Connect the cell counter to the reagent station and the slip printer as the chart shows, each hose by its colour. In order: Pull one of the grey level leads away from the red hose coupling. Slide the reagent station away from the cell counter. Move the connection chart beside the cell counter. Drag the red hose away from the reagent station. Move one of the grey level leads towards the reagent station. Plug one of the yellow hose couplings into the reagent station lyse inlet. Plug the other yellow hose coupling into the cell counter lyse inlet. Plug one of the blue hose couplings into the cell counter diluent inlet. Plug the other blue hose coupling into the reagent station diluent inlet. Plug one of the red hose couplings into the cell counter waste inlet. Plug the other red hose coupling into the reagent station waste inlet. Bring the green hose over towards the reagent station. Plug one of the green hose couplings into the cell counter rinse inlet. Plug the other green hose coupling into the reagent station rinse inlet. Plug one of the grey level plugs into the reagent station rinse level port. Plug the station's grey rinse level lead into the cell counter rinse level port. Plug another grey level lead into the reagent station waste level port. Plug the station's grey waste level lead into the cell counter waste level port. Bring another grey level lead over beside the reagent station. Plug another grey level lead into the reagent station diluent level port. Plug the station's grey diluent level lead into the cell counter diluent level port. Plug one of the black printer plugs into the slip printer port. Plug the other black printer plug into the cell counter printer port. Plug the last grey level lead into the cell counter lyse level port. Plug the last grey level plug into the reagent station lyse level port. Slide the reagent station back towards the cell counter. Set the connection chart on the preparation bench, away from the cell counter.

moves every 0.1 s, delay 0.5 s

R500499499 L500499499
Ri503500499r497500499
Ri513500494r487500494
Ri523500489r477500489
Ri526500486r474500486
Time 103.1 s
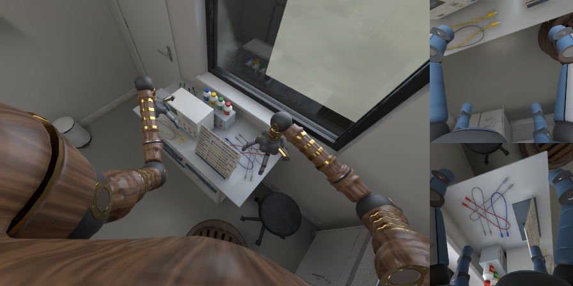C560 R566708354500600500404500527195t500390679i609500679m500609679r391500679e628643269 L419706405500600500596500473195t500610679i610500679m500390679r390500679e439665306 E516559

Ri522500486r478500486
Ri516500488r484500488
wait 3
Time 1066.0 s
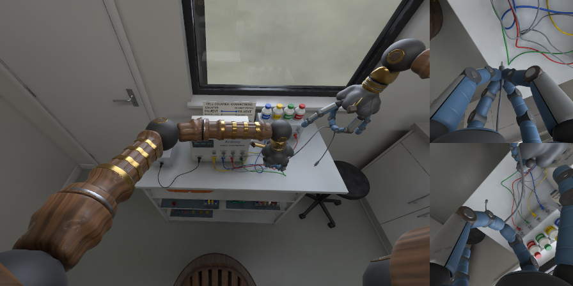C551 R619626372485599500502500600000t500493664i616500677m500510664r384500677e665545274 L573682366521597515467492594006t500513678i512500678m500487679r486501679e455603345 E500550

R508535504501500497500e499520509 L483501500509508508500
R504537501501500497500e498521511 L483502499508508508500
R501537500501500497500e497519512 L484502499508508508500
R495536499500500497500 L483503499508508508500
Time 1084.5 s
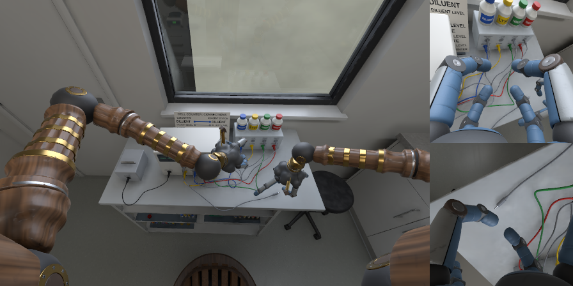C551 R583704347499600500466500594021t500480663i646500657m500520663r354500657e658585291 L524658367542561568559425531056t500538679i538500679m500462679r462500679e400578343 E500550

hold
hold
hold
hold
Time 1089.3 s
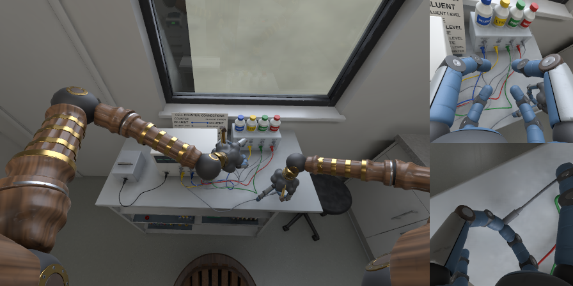C551 R585722348500600500464500593000t500492663i619500676m500507663r382500676e655597293 L525658368542560568559425530056t500538679i538500679m500462679r462500679e401578344 E500550

R497479521500488514500t500512490m500482485 L501505494500497496500
R496482518501488514500t500513489m500480482 L503511489501494492500
R495484516502488513500t500514487i500500499m500478480r499500500e501506495 L503514487502491490500
R495485515503488513500t500515487i501500499m500478479e500508496 L503513487502490488500
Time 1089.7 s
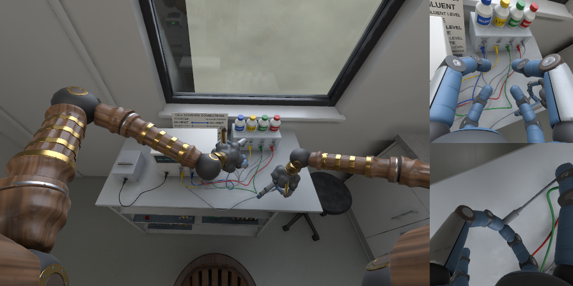C551 R584716354490599499454496589000t500492663i619500676m500507663r384500677e657592293 L525658368542560568559425530056t500538679i538500679m500462679r462500679e401578344 E500550

R494486514504488514500t500515486i501500499m500477478r497500499 L503513487501491488500
R492486514504489514500i500500499 L503512488501491488500
R491486514505489514500t500516486m500476477 L503511489502492487500
R491487513505489514500t500516485m500475476 L503511490502492487500
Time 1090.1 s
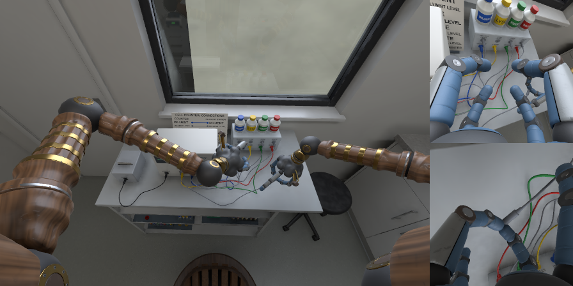C551 R582708362470595496440485579000t500492663i619500676m500507663r385500677e658592291 L526662364542556572548419534056t500538679i538500679m500462679r462500679e402591342 E500550

R490489511505489513500 L503511490502492487500
R489490510506490513500t500517484i499500501m500474474 L503511490502493486500
R488491509507491514500e490523501 L502510490502493486500
R488492507507491514500t500518483i498500501m500473473r501500501 L502510490501494486500
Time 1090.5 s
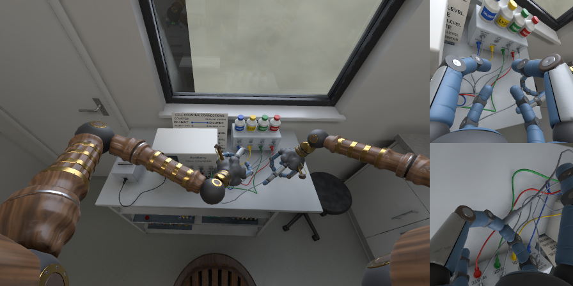C551 R578702369452587494433467566000t500493663i618500675m500507663r382500676e657599288 L528667360541547578527412538056t500538679i538500679m500462679r462500679e403609337 E500550

R487492506507491514500 L502510490501494486500
R487493506508491514500 L502510490502494486500
R486494506509492514500 L503511490502495486500
R485494505509493514500i499500501 L503511491502495486500
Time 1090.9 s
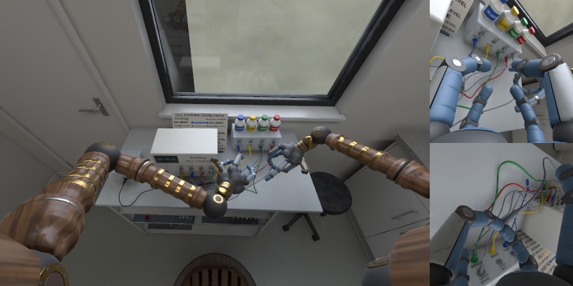C551 R574697374436576492432448552000t500493663i618500676m500507663r382500676e654609287 L530672356541536584504408538056t500538679i538500679m500462679r462500679e404625329 E500550

R484494504509493514500e483521505 L503511491502496486500
R484495503509493514500e482519507 L503511492502496486500
R481495503509494514500e481521507 L502511492502496485500
R477496502510495514500e479523506 L503512492502497485500
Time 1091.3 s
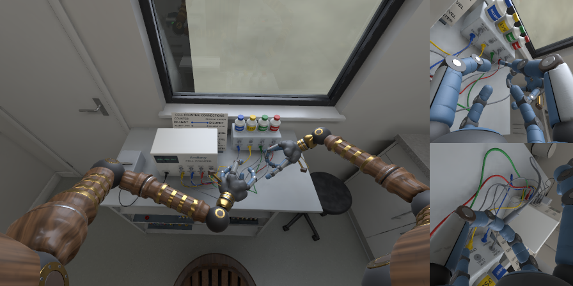C551 R568694377422562491439429535000t500493663i616500676m500507663r383500677e648619287 L531676353540526588481408535056t500538679i538500679m500462679r462500679e406637320 E500550

R475497501510495514500e478523505 L504513492502497485500
R475498500510496514500e477522506 L504513493501498485500
R475498499510497513500 L505514498501498486500
R478498499509497511500 L505514503502498486500
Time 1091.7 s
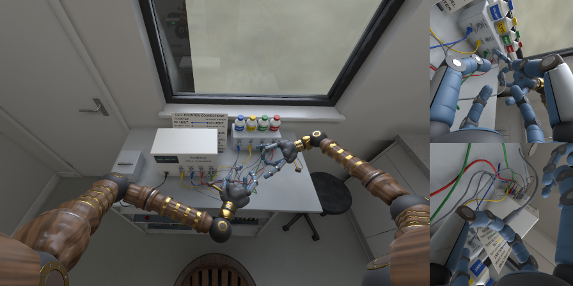C551 R560691379411545489454413519000t500493663i616500677m500507663r383500677e641629288 L533681350538515591459414531056t500538679i538500679m500462679r462500679e408646312 E500550

R486499499505498507500 L505513507502499487500
L504509510501500489500
Rt500517484i499500500m500475475 L502505507501500493500
Rt500513488i497500501m500479481r502500501
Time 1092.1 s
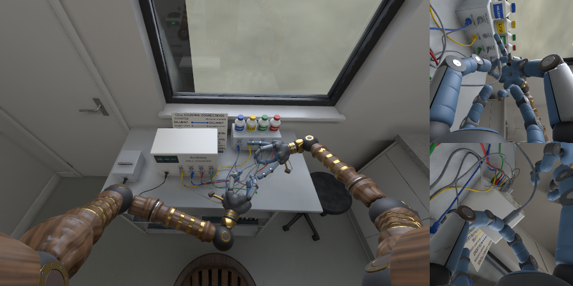C551 R551690379405529488470405504000t500493663i616500677m500507663r383500677e634636289 L535686348537505593442423528056t500538679i538500679m500462679r462500679e411652307 E500550

Rt500510492i495500502m500484487r503500501
Rt500508493i498500501m500486489r502500500
Ri501500500
hold
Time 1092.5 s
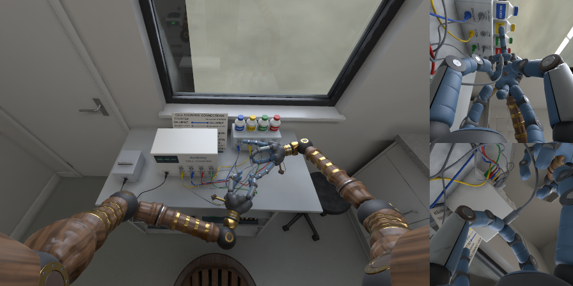C551 R546690379403522488478402497000t500493663i615500677m500507663r383500677e629641289 L537691352536496593428435525056t500538679i538500679m500462679r462500679e416657302 E500550

L500499500
hold
L500499499
R499499499i501500499
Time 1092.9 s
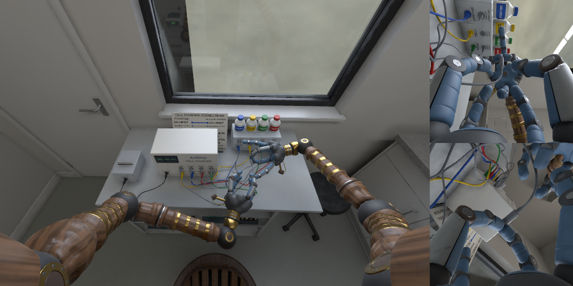C551 R546690379403522488478402497000t500492663i612500678m500507663r386500678e629641290 L537691352536496593428435525056t500538679i538500679m500462679r462500679e416657302 E500550

hold
hold
L504500503500499497500t500505500i506500500m500494500r495500500
L510500507501498494500t500506500
